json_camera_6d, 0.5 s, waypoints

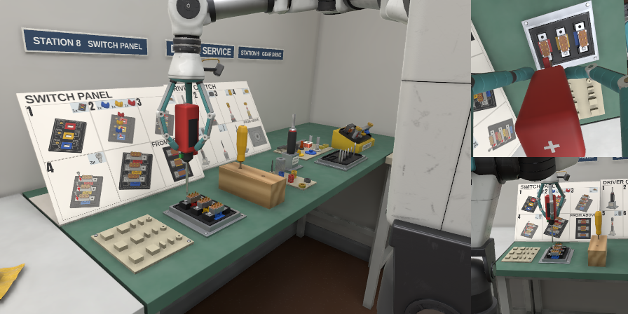R -113 -30 741, -5 96 29, 6 29 -95, 42, tips 0 -29 199, 24 13 199, -24 13 199. Camera 377, 4 -95 -30
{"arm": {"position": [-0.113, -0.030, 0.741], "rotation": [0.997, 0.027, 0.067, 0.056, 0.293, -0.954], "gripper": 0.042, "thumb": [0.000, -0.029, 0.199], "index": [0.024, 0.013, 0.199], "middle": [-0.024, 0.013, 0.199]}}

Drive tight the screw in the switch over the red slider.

{"arm": {"position": [-0.118, -0.024, 0.748], "rotation": [0.998, 0.029, 0.061, 0.049, 0.294, -0.955], "gripper": 0.027, "thumb": [0.000, -0.005, 0.192], "index": [-0.004, -0.004, 0.188], "middle": [0.003, -0.005, 0.189]}}
